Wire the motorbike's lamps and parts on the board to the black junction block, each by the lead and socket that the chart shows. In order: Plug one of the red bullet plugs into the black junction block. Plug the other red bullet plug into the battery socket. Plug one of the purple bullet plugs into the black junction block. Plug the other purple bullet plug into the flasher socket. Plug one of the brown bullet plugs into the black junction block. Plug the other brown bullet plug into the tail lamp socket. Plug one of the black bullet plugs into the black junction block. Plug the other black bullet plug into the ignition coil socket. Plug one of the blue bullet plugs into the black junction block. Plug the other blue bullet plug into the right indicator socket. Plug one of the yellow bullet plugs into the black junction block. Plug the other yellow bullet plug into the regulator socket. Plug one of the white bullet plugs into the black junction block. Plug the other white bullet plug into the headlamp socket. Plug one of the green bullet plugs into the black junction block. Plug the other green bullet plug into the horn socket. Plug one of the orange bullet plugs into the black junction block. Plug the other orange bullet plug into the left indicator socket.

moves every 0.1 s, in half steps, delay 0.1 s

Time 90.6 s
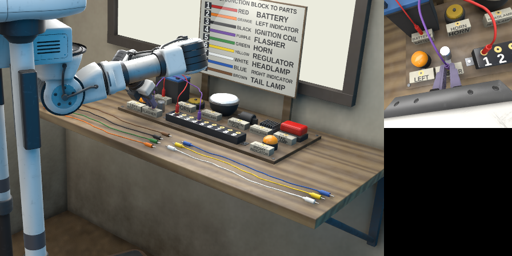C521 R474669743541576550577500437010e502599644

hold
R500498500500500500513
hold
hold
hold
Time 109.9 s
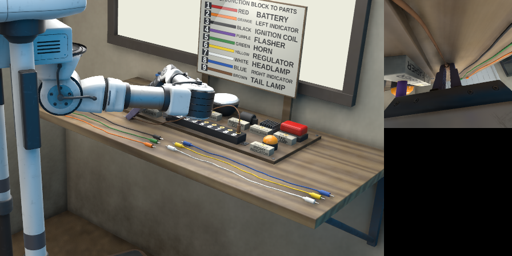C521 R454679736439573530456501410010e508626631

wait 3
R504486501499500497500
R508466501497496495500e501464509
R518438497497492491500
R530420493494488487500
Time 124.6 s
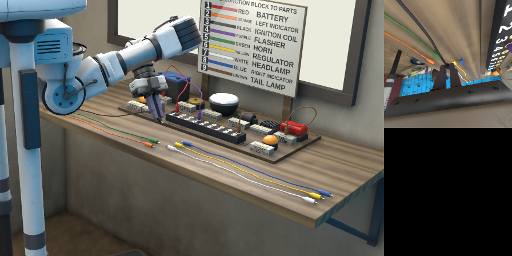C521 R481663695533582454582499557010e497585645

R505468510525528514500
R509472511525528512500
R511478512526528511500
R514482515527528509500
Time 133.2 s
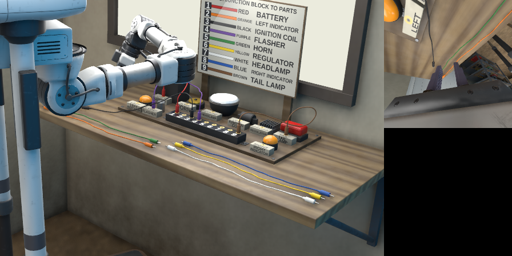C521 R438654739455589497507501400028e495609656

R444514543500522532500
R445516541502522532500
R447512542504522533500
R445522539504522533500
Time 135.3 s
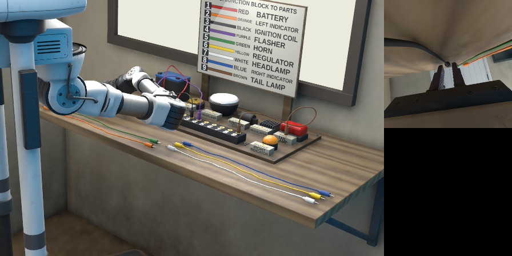C521 R414678756420555524471501404020e488644656

hold
hold
R500502500500500500480
hold
hold
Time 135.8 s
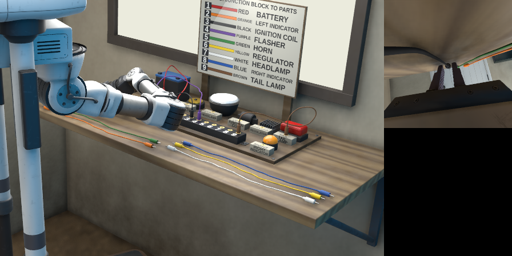C521 R413678756420555524471501404020e488645657

hold
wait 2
R504486501499500497500
R508468501499498496500
R516440497499494491500e513448513
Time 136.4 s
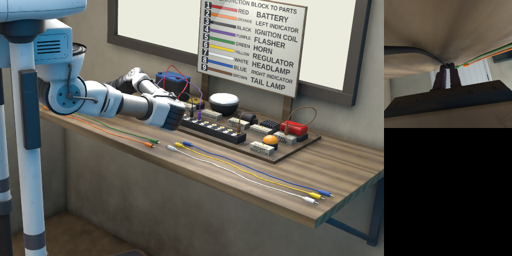C521 R414678756420555524471501404010e488644657

R525426493496490486500e515430513
R549416491495484482500e512420516
R569420489495480477500e508416513
R585426485496478473500
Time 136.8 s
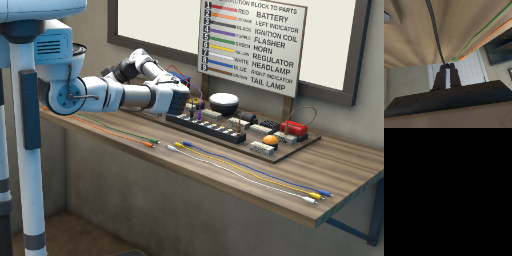C521 R419664755424563518478501403010e491632659

R590432483495478469500
R595432480495476469500
R597432481498476468500
R597434481500476468500
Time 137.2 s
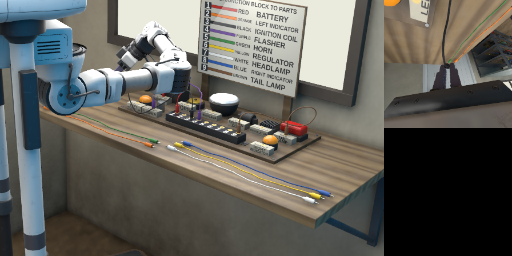C521 R437649752436577505493501400010e491616661

R597434481500476468500e489424503
R597434481502476467500
R597434479504474468500
R598442477504474468500
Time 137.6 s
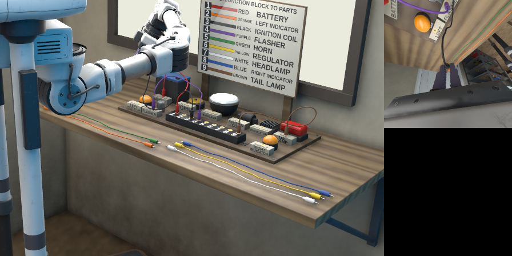C521 R457636748455589496510501400010e489601662

R598450477507476466500
R600460478507476466500e501450477
R602468476509476467500
R603480475510476470500
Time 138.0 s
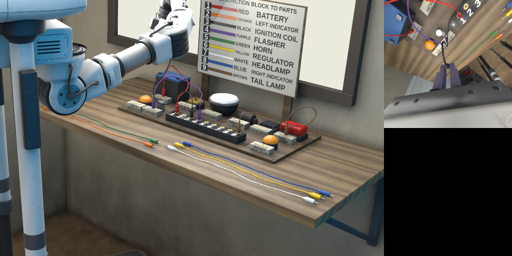C521 R477625743477597494527501404010e489590659

R603492475512476470500
R605502473512476470500
R605510473514476471500e536490440
R606518471516476471500e539494431
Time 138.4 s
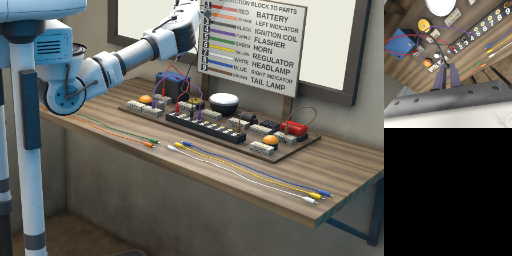C521 R498622737498600500543500410010e494586651

R609524470517478472500e541502425
R609526470517478472500e541514425
R609526470519476475500e539514420
R607526469521476475500
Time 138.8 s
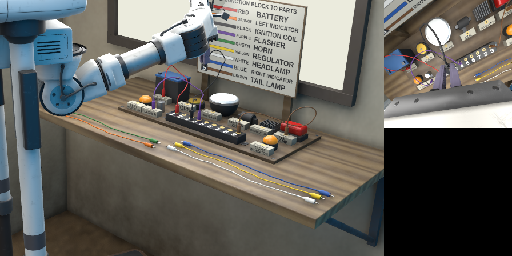C521 R519627731517598512558500418010e502586636

R607528468521476475500
R600540469522478478500
R589556472521478480500
R557580481518482483500e522554433
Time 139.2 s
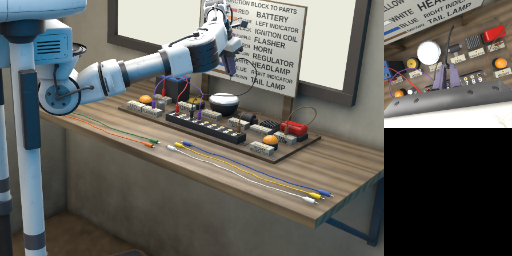C521 R541633725530591530571500429010e509592620

R525596489513488487500e515556452
R503602497509494492500e511552474
R498594499e506544487
R500572500
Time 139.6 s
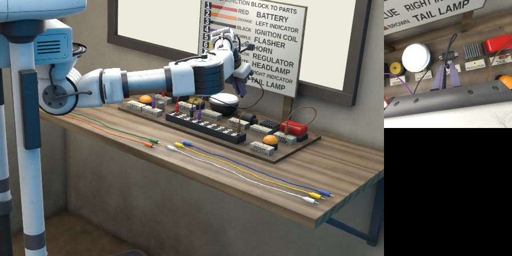C521 R548651722535584541577499436010e513603610

R500548500
R500526500
hold
hold
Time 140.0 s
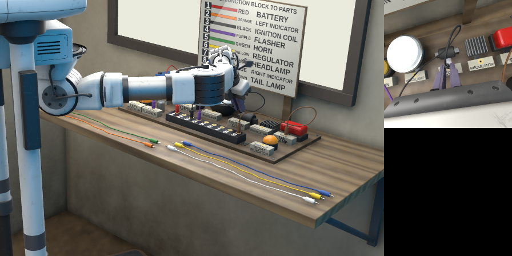C521 R548662722535584542577500436010e513609609

hold
R501502498
R499506497501500498500
R499510497503500499500
R498512499
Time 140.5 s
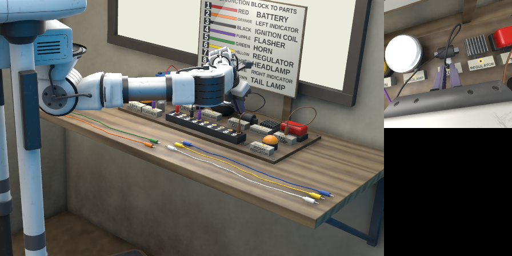C521 R548663722536583542577499436010e513609609

R501512498
R500512500
R500512500
R500514500
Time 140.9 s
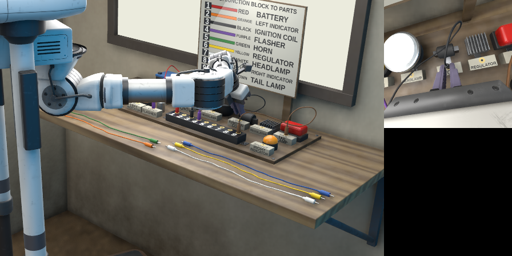C521 R548665722536583543577500436010e513611608

R500514500
R500516500
R500518500
R500520500
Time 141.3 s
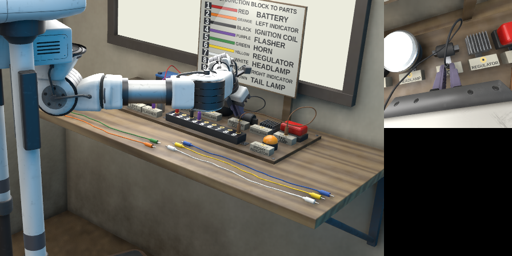C521 R548667722536583543577500436010e513612608

R500522500
R500526500
R500526500497500501500
hold
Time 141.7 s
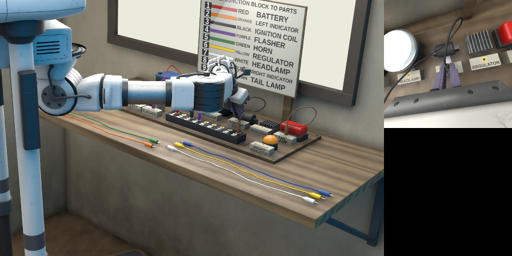C521 R548669722536582544577500436010e513613608

R500516500
R500510500
R500506500e499492504
R500500500
R500498500
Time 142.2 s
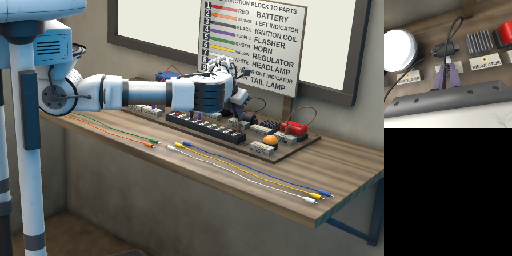C521 R548669722536582544577500436010e513613608

hold
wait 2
R500498500500500500513
hold
hold
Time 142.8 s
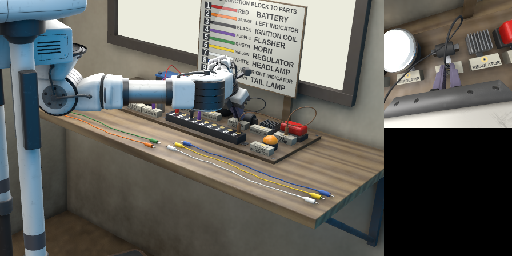C521 R548669722536583543577500436010e513612609

hold
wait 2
R500500500
R496488494
R490474486497502501500
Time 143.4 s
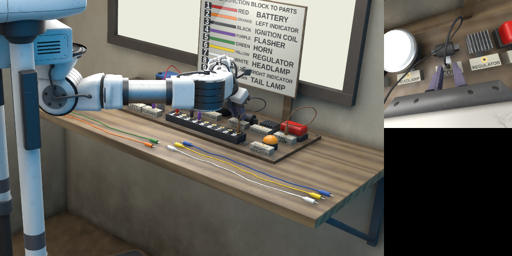C521 R548668722536583543577500436023e513612609

R482450477494506504500
R476428476491510508500e497450491
R480412479487518513500e494438513
R484406484484526518505e489432534
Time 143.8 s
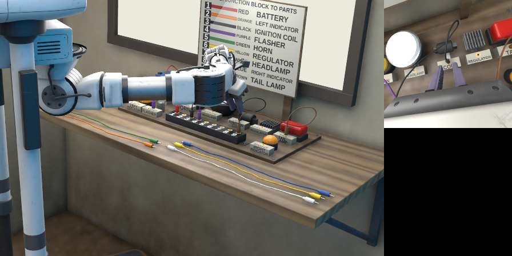C521 R545659718535585539575500434023e513607606

R483414486481530521500
R478428482481530521500
R470452476482530524500
R464472467484530524500
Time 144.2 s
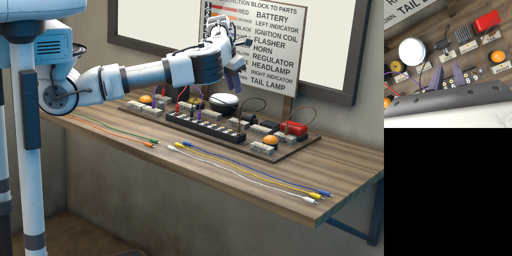C521 R541642714529593522561500420026e511595613

R462488462486530525500e496484507
R458492461486528525500e497486503
R458494461488528525500e499492497
R458496461489530526500
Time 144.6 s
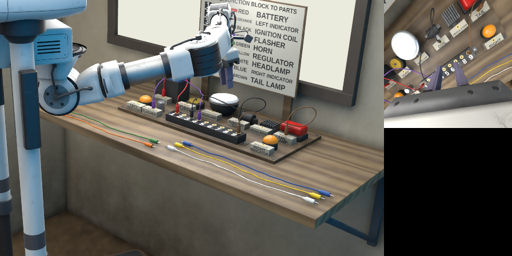C521 R533638707516598507543500410028e510591615

R458496461491530529500
R458494461493530529500
R460494462493530527500
R460496462495530528500e505508470
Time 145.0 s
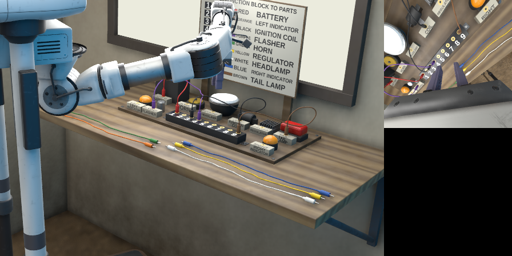C521 R525637699497600500523501403028e510592613

R461502464496530530500e506512468
R464506467497530528500
R467512472499528529500
R470518476501528530500
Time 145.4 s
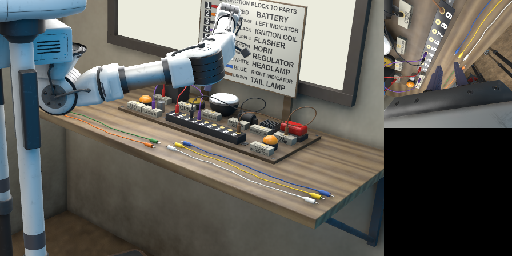C521 R517637692478598500501500400028e511594606

R473526479503530528500
R478532482503530528500
R482540486505530529500
R484546491508530528500e502554456
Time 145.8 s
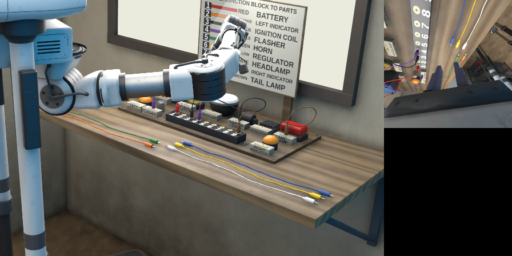C521 R511642688460591508481501402028e513603597

R486552491508530526500e496556446
R485552493510530526500
R486558491512530527500
R488562492513528525500
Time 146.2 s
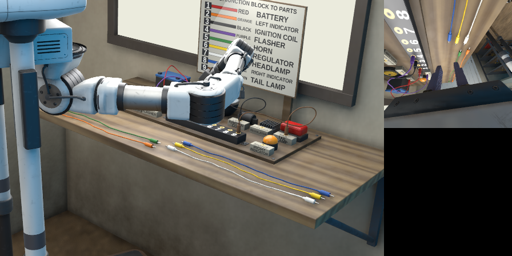C521 R508652686447581524460501408028e512615587

R489566490513528523500
R489568490512526521500e474572445
R490560491512522516500
R492544493509514511500
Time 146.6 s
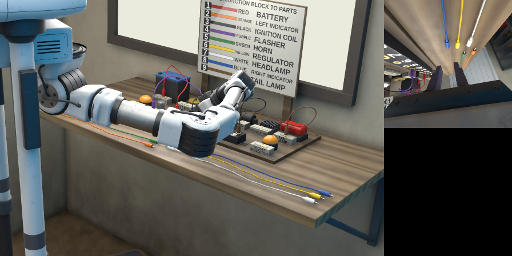C521 R505665684441569542443501418028e508631576

R496524494504508506500
R499510497
hold
R500500500500500500500
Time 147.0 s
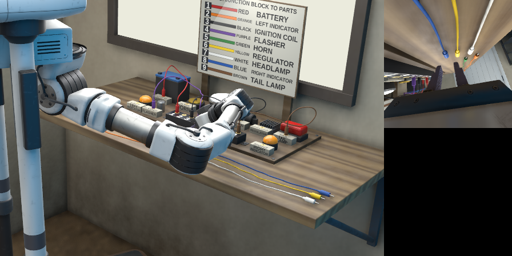C521 R504671683440564549437501422028e505637572

R500500500500500500491
R500508500
R502518501
R502526501
R500528500
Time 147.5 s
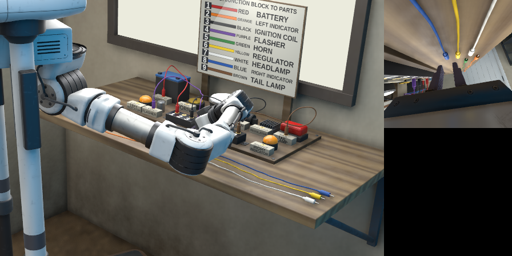C521 R504673683440564549437501422019e505638572

R498524499
R500520500
R503512499
R500508500
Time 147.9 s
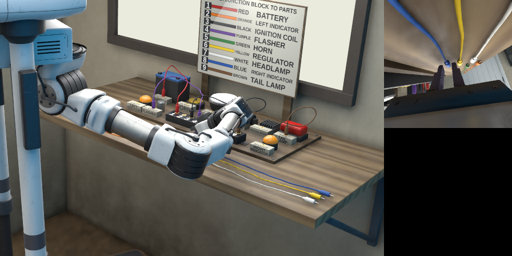C521 R504677683440563549437501422019e504641572

hold
hold
R500500500500500500481
hold
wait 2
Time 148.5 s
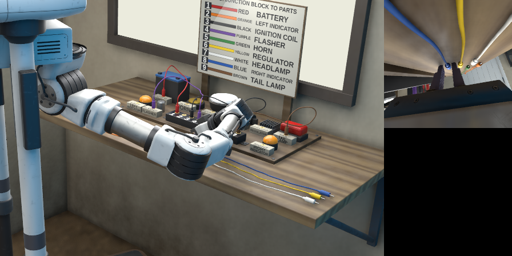C521 R504678683440564549437501422019e504641572

hold
hold
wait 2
R500490500499496497500
R502476501496492494500
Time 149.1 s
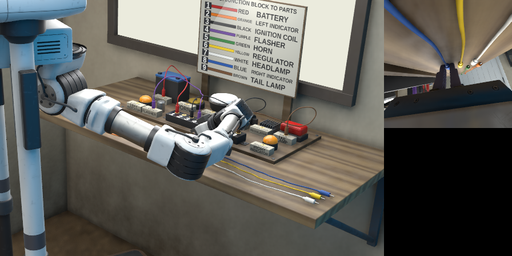C521 R504678683440564549437501422010e504641572

R503460503491486489500e522446522
R506450502488480484500
R512454495488476479500
R518464491487474477500
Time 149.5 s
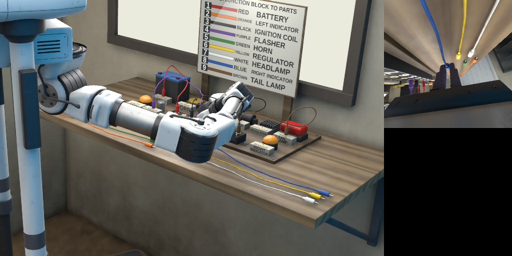C521 R505670683441572538446501416010e508632576

R523472488487472475500
R525474487487472475500
R526476485489472475500
R526476485492472474500
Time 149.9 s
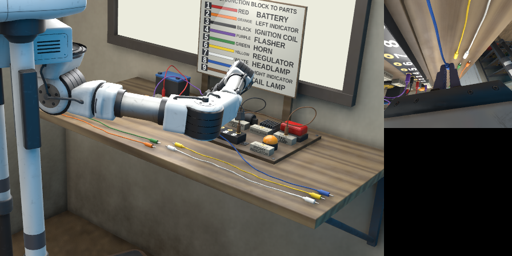C521 R510664681449584520463500407009e511621583

R526476485492472472500
R524476485492472472500e502450513
R522478484494472473500e499450508
R522478484497472472500
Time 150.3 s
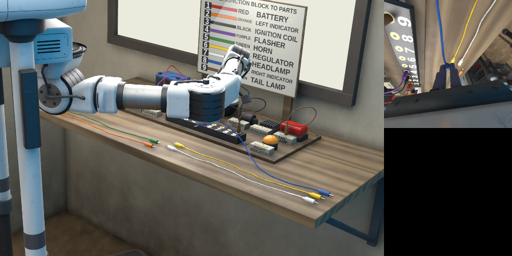C521 R515659678463593507483500401010e512611587

R524478485497472472500
R523478487499472472500
R521482492500472473500
R520484498503474472500
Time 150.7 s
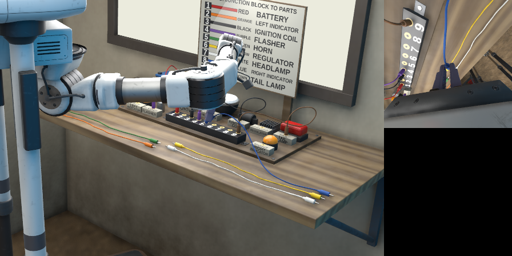C521 R520655675482598500503500400010e512603588

R520488504503474472500
R520492509503472472500
R518494514505472472500
R519496521509472473500e497486495
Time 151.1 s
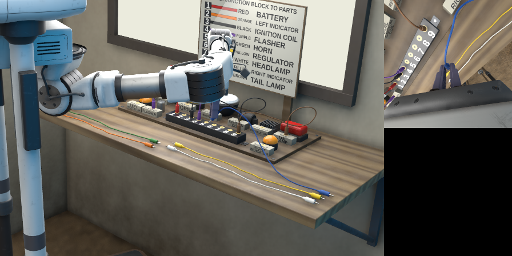C521 R524653676502600500522500402010e511599587

R517500525509472473500e499490497
R518502529511472474500e499494497
R517504531512474475500
R518502529512474475500
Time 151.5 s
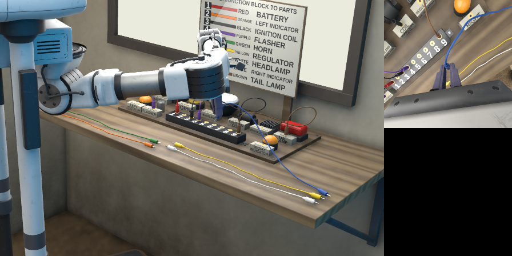C521 R527653681520598509541500409010e511597587

R517502526514472475500
R519504527514472475500
R519506527516472478500
R519504527518472478500
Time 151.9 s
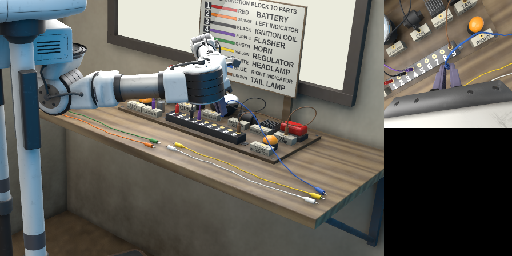C521 R531653687533592523558499418010e511599584

R519504525519472479500e496522467
R519506525519474479500e496526467
R519516525518476483500e497534476
R519528525515480486500e499542483
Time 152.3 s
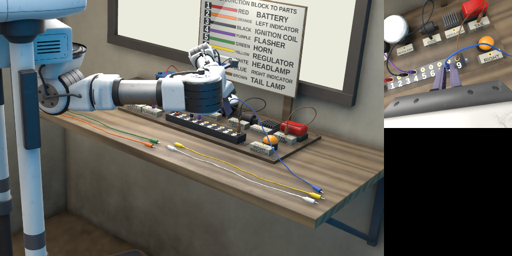C521 R535655692540582541572499431010e510604579

R519536521509488490500e501534496
R514536515506494496500
R507522511
hold
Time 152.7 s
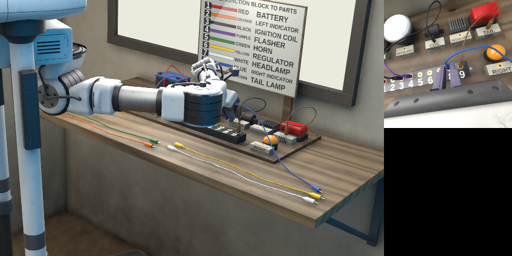C521 R538661696541577549577499437010e510611578

hold
hold
hold
R501502498
R499506497
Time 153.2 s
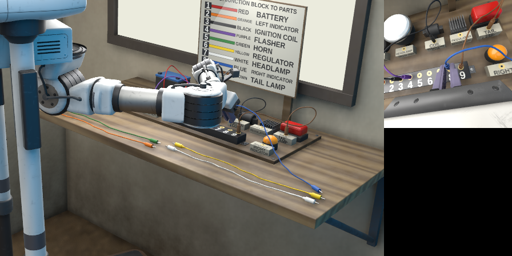C521 R538662696541577549577499437010e510612578

R499510497501500498500
R500512500
R500512500
R500512500
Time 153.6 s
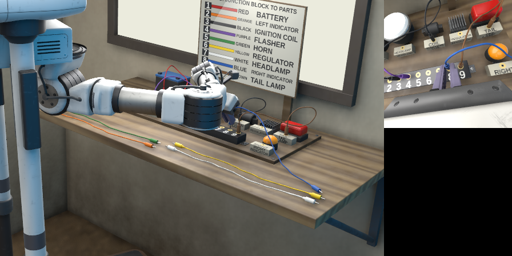C521 R538663696541577549577499437010e510613578

R501512498
R501512498
R500514500
R500516500
